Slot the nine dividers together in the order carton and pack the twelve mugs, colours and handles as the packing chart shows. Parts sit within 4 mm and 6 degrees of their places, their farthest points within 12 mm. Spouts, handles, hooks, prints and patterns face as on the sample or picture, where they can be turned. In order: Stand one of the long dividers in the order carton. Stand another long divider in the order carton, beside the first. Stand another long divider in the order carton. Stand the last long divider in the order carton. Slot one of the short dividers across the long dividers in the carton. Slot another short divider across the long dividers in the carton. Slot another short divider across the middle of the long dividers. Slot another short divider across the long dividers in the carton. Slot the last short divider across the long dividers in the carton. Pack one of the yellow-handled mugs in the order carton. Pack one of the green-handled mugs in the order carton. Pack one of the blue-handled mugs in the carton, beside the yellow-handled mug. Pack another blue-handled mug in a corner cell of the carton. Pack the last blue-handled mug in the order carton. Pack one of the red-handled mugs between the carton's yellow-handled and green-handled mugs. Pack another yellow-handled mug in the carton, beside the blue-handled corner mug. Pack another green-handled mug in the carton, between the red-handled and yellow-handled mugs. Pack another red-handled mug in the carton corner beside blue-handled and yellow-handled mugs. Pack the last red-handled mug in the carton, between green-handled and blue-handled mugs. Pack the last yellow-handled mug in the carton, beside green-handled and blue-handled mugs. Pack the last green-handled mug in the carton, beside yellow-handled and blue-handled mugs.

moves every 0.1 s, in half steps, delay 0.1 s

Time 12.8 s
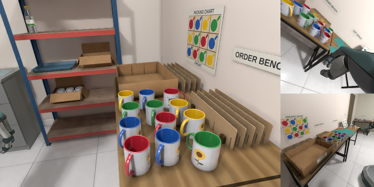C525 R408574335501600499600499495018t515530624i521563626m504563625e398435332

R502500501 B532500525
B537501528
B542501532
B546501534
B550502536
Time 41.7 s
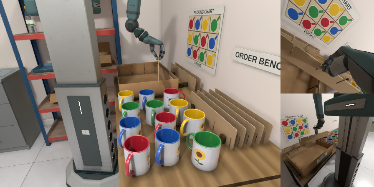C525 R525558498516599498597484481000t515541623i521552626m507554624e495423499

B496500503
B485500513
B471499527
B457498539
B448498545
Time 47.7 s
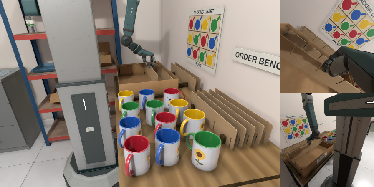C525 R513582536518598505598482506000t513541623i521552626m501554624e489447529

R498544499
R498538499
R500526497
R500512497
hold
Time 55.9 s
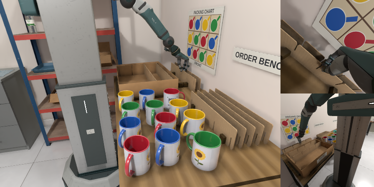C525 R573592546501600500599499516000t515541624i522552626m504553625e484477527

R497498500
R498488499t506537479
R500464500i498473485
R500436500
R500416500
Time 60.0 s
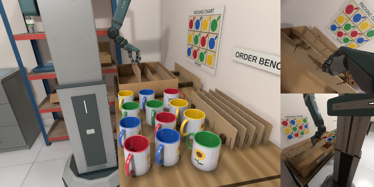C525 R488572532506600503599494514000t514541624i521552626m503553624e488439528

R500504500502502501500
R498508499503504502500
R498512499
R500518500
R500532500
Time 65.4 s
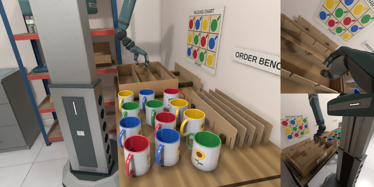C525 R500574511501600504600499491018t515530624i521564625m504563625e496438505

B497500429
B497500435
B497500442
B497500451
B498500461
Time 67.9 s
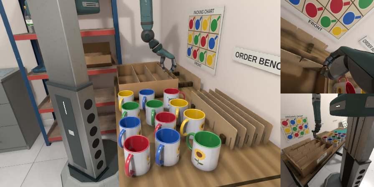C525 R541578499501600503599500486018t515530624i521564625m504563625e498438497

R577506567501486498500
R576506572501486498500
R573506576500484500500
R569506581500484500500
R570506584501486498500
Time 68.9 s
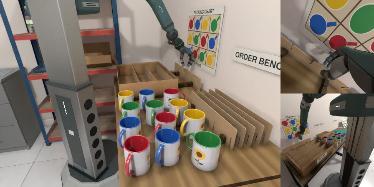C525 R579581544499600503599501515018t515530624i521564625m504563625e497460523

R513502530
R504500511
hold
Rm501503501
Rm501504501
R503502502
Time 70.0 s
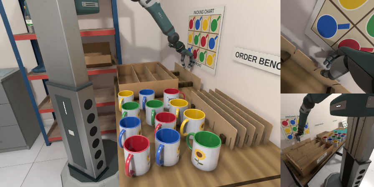C525 R580589547501600504599499517017t515530624i521564625m504560625e494474524

R508522503t500504500i500495500m500499501
Rm500498501
R506504502t500504500i500495500m500497501
Rt500504500i500495500m500496500
Rt500504500i500495500m500496500
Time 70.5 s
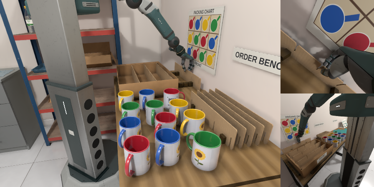C525 R581593548501600504599499517008t515534624i521559625m505556625e492478524

Rt500504500i500495500m500495500
Rt500504500i500494500
Rt500500499i500497500m499500500
Rt501513495i499492496m500496497
Rt503527488i498484491m500492495
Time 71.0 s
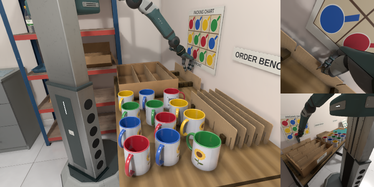C525 R582593548500600504599499517001t515537625i521553626m504553626e492478524

Rt505536481i498479487m501488493
Rt505534482
Ri496479489
hold
Ri498478488m500488493
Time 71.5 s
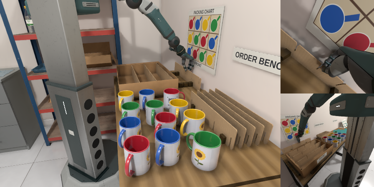C525 R581593548500600504599499517000t515540623i521552625m505552625e492478524

hold
R500492500
R500480500
R500456500
R500430500
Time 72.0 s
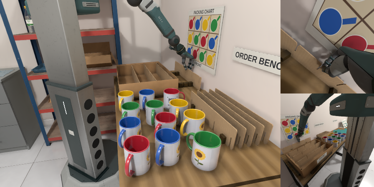C525 R581590548500600504599499517000t515540623i521551625m502552624e493475524

R500410500
R500404500499500502500
R500412500
R498426496
R495452484499502502500
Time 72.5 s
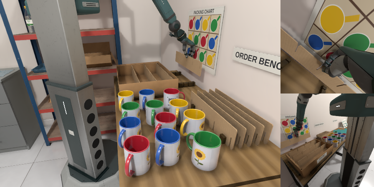C525 R581565547500600503599499517000t515540623i521552625m502552624e498445525

R489476464500506500500
R479492437500510500500
R469498415500514500500
R458500402500516500500
R455498399500516500500
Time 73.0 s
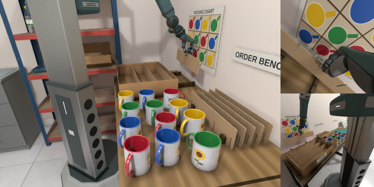C525 R575562529501600504600499507000t515540623i521552625m502552624e498435516

R451498401500516500500
R447500404500518500500
R445500407500518500500
R444500411500516500500
R439500415499516502500
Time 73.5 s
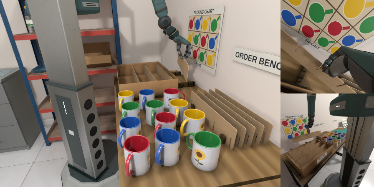C525 R562561506502600504600498492000t515540623i521552625m502552624e497429506

R436500418499516502500t504533482m503487493
R434500421500518500500
R433498426500518500500
R430500430500516500500
R427500434498516499500
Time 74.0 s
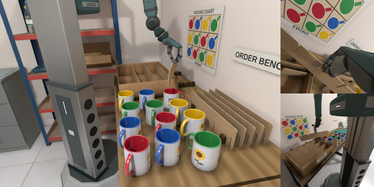C525 R545561485503600503597498476000t514540623i521552625m501551624e495424492

R426500438498516499500
R426500442500518500500
R423500446500518500500
R422500450499516502500
R421500456499516502500
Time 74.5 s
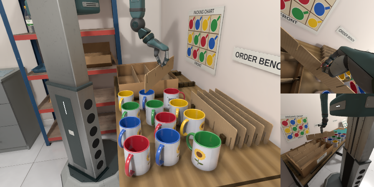C525 R525561470504600502592497460000t514540623i521552625m501551624e491421480

R421500459500518500500
R420500463500518500500
R421500469500516500500
R427500474498516499500
R435500480500514500500t504533482m504487492
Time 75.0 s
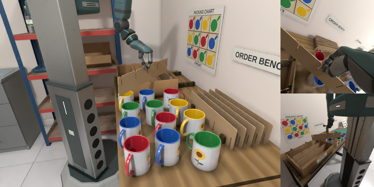C525 R503561460505600501584497446000t514540623i521552625m501551624e485422468

R455500487499510502500
R476500492
R491500496500502500500
R498500499
hold
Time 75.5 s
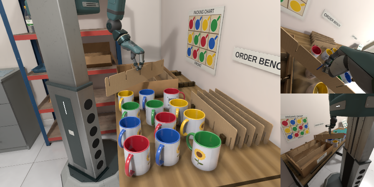C525 R495561458505600500580496441000t514540623i521552625m502551624e482423462

hold
B497500502
B489500510
B478500522
B466499533
B455498543
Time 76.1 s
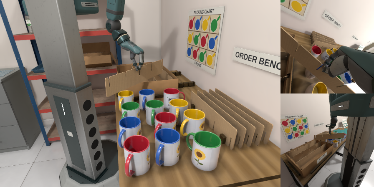C525 R494561456505600500583496444000t514540623i521552625m502551624e479423458

R498498499 B447498550
R500500500 B442497555
B438497560
Rt503533482m503486491 B435496562
B435496561
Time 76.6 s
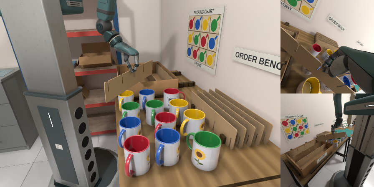C525 R487561448505600502592496461000t514540623i521552625m502551624e474423449

B438496558
Rm500488493 B444497552
B451498546
Rm499489494 B459498538
Rm497491495 B469499529
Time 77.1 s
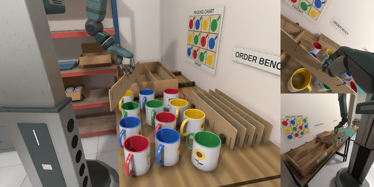C525 R482561436504600503598496482000t515540623i521551624m508552624e468423433

B481499517
R502500501 B493499508
R500500503i498479489m499487493 B506499510
B519500522
R499498504 B532501540
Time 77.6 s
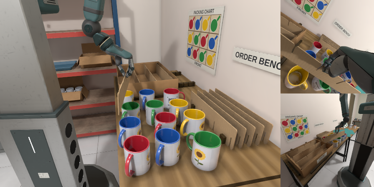C525 R481561436504600503599496488000t514541623i521551625m506553625e467423435

B543502554
R499500504 B552502562
B558503569
R499500502t504532483m499485492 B561504574
B561504575
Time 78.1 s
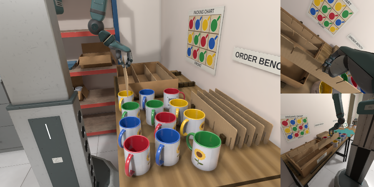C525 R476561477503600504600496507000t514540623i521551625m506553625e463423471

B558504570
B553504563
B545503552
B534502538
B522501524
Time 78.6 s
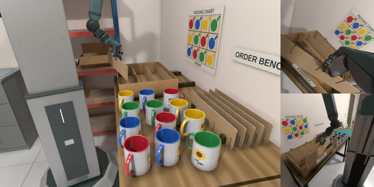C525 R455561530502600504595496532000t514540623i522551625m507553625e443423523

R502500494t505532482m498486492 B509501510
hold
hold
Rm501484491
hold
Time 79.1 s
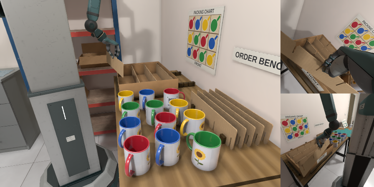C525 R452561535502600505594496535000t514541623i521552625m503552625e442423526

hold
hold
Rm499486492
hold
hold
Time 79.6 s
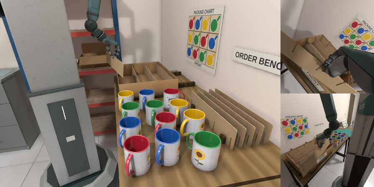C525 R452561535502600504594496535000t515541623i522552625m505552625e442423526

R518502486503508500500 B500500500
R537504470504516498500t505532483m500485491
R545506463505518496500
R541504465505518496500
R524502478
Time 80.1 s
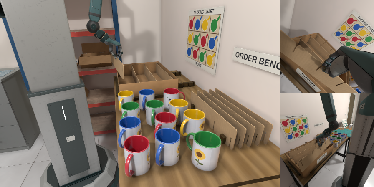C525 R460562530505600507597494524000t515540623i522552625m505552625e445424519

R507500490500504500500
hold
hold
R501494496504504498500
R503488492507510498500
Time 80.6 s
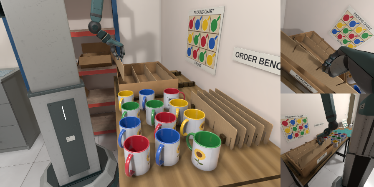C525 R462562528505600508598493521000t515540623i522552625m505552625e445424518

R503486490508510496500
R503486490506510495500
R502492494504506498500
hold
hold
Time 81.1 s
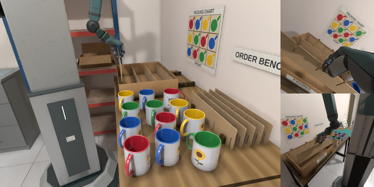C525 R463559526509599513599490513000t515540623i522552625m505552625e445423516

R509490482495498496500
R517484467489498494500
R512488474
hold
R501500498498500499500
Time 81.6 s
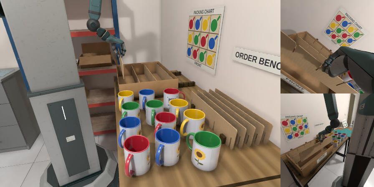C525 R465556521511599509598488514000t515540623i522552625m505552625e446421512

R500500500
hold
B501500500
B510500497
B523500494
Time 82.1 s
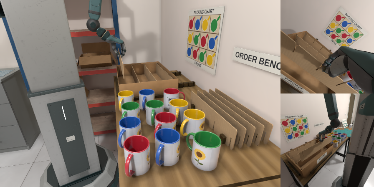C525 R465556521511599508598488514000t515540623i522552625m505552625e445421514

Rt506532483m500484490 B533500490
B532500488
B520500491
hold
hold
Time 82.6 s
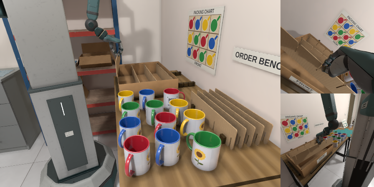C525 R460556532512599507599487512000t516540623i521552625m504551624e440421522

hold
R498500506500500500500
hold
hold
hold
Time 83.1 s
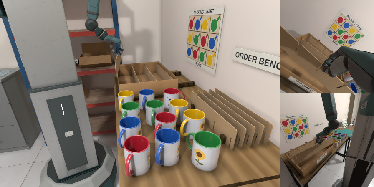C525 R460557531512599508599488512000t516540623i521552625m503551624e441421522

hold
hold
R506520489497500498500
R509536477494498495500
R507526483
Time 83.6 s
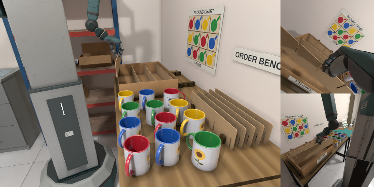C525 R461558530512599507598487512000t516540623i521552625m503551624e441423522

R502508494
Rt504532483
R498500499500500500500
hold
hold
